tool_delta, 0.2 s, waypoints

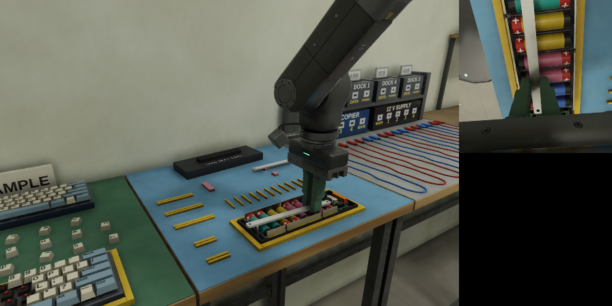R 157 304 545, -1 100 -1, -48 0 88, 11. Base. Camera 337, -1 34 94, 100 2 0

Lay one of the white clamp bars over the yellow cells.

R499503502500500500496 B500500500
